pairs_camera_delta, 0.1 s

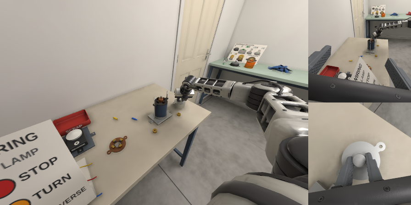R 187 -21 733, -1 40 92, 100 0 1, 25. L -417 17 30, 54 -34 77, 77 57 -29, 110. Base. Head -29 36. Camera 476, 0 -81 -59

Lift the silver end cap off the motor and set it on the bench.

R: position x=+0 y=+9 z=+5 grip=-25 | L: position x=+0 y=+0 z=+0 | base forward=+0 left=+0 turn_left=+0.0
